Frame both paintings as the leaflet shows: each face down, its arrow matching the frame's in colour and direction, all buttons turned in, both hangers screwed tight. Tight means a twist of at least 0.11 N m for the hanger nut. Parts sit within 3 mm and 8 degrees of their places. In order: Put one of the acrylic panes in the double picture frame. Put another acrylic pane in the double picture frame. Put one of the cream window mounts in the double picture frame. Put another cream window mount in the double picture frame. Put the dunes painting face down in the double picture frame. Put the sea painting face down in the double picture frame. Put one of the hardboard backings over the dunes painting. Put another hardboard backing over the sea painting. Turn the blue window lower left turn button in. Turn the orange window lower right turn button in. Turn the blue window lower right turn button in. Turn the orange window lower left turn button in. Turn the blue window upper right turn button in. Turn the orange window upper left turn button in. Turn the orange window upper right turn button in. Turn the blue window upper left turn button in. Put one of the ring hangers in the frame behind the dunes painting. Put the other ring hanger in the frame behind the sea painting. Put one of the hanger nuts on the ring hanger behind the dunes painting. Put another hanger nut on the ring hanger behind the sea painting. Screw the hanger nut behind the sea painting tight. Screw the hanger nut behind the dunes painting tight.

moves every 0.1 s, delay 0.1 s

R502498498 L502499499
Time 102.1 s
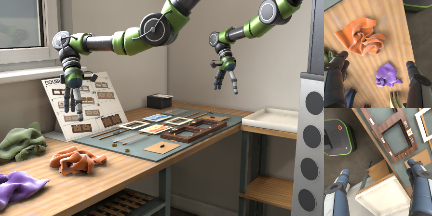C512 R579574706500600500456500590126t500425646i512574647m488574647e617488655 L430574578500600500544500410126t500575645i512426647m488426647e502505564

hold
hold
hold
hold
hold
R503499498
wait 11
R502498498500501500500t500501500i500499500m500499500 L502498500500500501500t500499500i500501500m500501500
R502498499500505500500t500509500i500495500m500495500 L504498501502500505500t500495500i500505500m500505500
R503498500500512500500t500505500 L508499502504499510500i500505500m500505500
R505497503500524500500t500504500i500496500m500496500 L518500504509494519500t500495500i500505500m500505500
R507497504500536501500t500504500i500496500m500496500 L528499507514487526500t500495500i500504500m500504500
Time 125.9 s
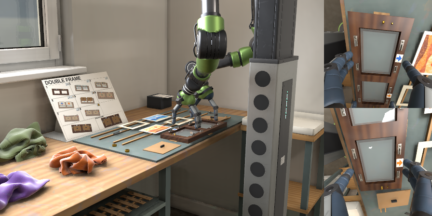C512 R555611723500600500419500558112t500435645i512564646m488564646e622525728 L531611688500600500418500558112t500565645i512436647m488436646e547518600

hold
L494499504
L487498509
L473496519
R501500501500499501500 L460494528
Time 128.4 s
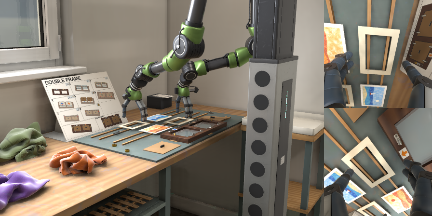C512 R530612747502600499547499412112t500435645i512564646m488564646e618526728 L468614731500600500419500559112t500565645i512436647m488436646e531523658

R490503510500467502500
R493503507500478502500
R496502504
hold
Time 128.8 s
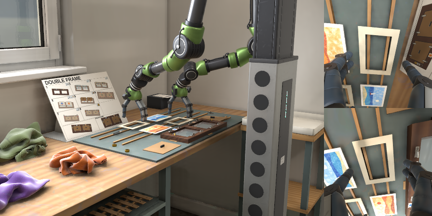C512 R526613751501600500579499438112t500435645i512564646m488564646e619526727 L468614731500600500419500559112t500565645i512436647m488436646e531523658

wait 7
R501499499 L501499499
hold
hold
hold
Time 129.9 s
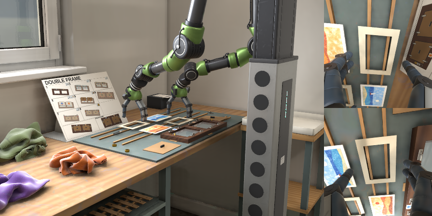C512 R525614751500600500581500442112t500435645i512564646m488564646e619525727 L468614731500600500419500559112t500565645i512436647m488436646e531523658

R501505499500499500500 L501505498
R501511498 L501512497
R501517498 L501518497
R500520499t500505500i500495500m500495500 L501520498t500495500i500504500m500505500
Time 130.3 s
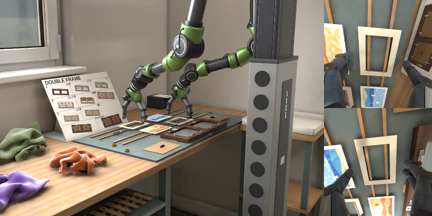C512 R526616751500600500582500442112t500435645i512564646m488564646e618526727 L469616730500600500419500559112t500565645i512436647m488436646e531523658

R500519499t500506500 L501518498i500505500
R501516499t500506500i500495500m500495500 L501515499t500495500i500505500m500505500
R501510499t500506500i500494500m500495500 L502510499t500495500i500505500m500505500
Rt500506500i500494500m500494500 Lt500495500i500505500m500506500
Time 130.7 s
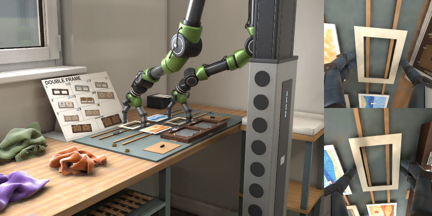C512 R525622751500600500582500442101t500441645i512559646m488559646e615526727 L469622730500600500419500559102t500560645i512441647m488441646e529522661

Rt500506500i500494500m500494500 L501502499t500495500i500505500m500506500
Rt500502501i500498501m500499501 L501501499t500499500i500506500m500501500
Rt500506501i500496501m500496501 Li500506500
Rt500509501i500494501m500494501 Lt500496501i500503501m500504501
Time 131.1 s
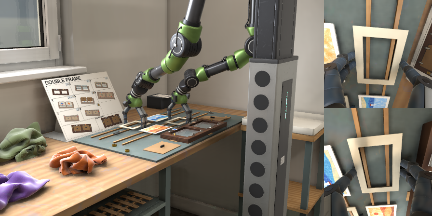C512 R526622751500600500582500442097t500442645i512557646m488557646e615526728 L469622730500600500419500559098t500558645i512443646m488443646e528521661

Lt500491501i500505501m500507501
Ri500493501 Lt500490501m500508501
Rt500507501 Lt500492501i500506501
Li500507501
R500499500 L501500499
R500492500 L501494499
R501482499 L501485498
R506470495499500501500 L505473496
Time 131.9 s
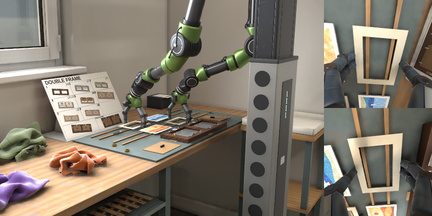C512 R526622751500600500582500442096t500443645i512556647m488557647e615526728 L469622730500600500419500559096t500556645i512443646m488444646e528521661

R515464488498500502500 L513464491501499500500
R528468475495500504500 L529467481502500498500
R541478463493500505500 L544474471504500497500
R553489452491500507500 L556483463505500496500
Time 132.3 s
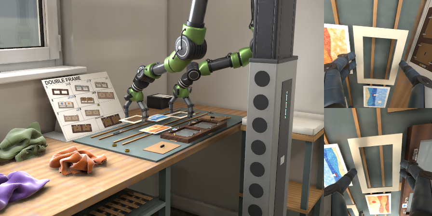C512 R529612748498600498582500442096t500443645i512556647m488556647e624525726 L472613728500600501419500558096t500557645i512444646m488444646e535524653

R558496447490500507500 L562488458505500496500
R556503450490500507500 L565493456506500496500
R548507457490500506500 L566496456506500496500
R534511470 L566499456506500495500
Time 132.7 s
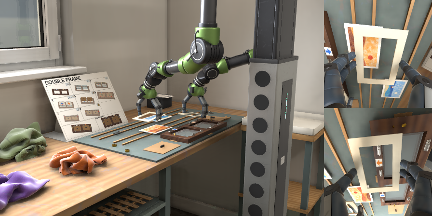C512 R546610732491599488581501442096t500443645i512556647m488556647e644520728 L490608716504600507419500558096t500557645i512444646m488444646e549526634

R520511482495500503500 L566501455505500495500
R509509491 L566504455506500495500
L564507456506500495500
L556510461505500496500
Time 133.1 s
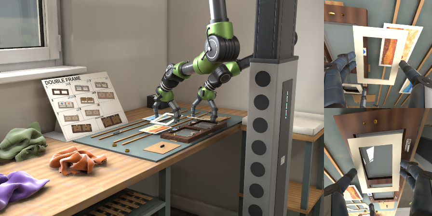C512 R554613725487597482581500442096t500443645i512556647m488556647e650517734 L512609702509599513419500558096t500557645i512444646m488444646e559522614

L546512468504500497500
L531513479
L518513488502500498500
L508509496
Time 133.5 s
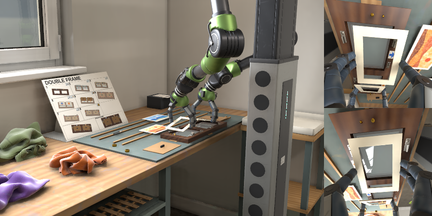C512 R554614724487597482581500442096t500443645i512556647m488556647e650517734 L527612691512598518418499558096t500557645i512444646m488444646e559516599

hold
hold
hold
L501500499
